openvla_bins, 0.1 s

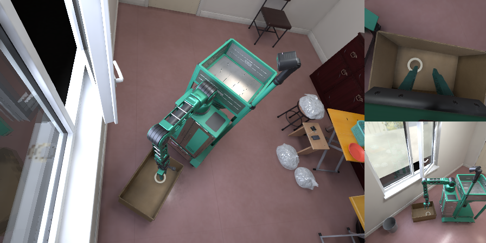R -161 456 1682, -9 62 78, -44 68 -59, 51. Camera 1988, 24 -46 -86

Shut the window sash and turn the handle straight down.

127 127 125 128 128 128 121
